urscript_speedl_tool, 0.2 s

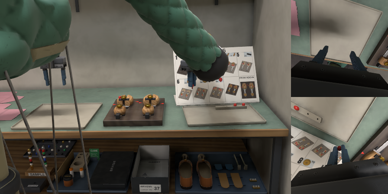R 206 380 1438, 0 100 0, -77 0 -64, 13. L -441 335 1413, 0 100 0, 100 0 -9, 70. Base. Camera 507, -1 29 96, 100 5 0

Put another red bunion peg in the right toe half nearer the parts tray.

speedl(in_tool([-0.193, 0.151, 0.000, 0.00, 0.00, 0.00]), a=5) # right
rq_move(255) # right
speedl(in_tool([0.000, 0.000, 0.000, 0.00, 0.00, 0.00]), a=5) # left
rq_move(93) # left
set_base([0.000, 0.000, 0.00])
